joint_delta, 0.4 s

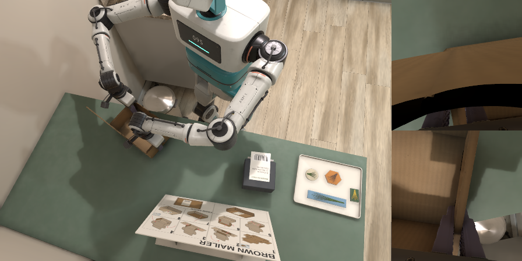R joints 79 48 -91 105 81 -83 54, 442 -213 16, 0 0 -100, 8 -100 0, 9. L joints 85 11 -97 78 88 -81 71, 490 17 24, -1 -1 -100, 7 -100 1, 19. Torso joints 391. Base. Camera 567 469 1023, -22 -34 -91, -67 74 -11

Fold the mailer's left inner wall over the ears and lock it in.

R499502498500496498498498 L500499495500493497502488 B500500500
